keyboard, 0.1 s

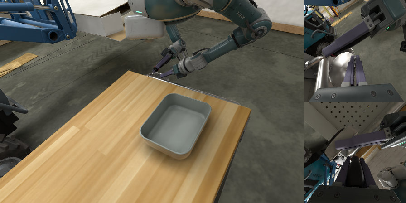R -47 494 741, -57 0 -82, 51 -78 -35, 30. L -17 551 752, -67 58 47, 72 35 59, 4. Camera 1395, -9 69 72, 99 14 0

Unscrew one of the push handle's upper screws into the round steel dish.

R> k7 l10 x30 L> x4
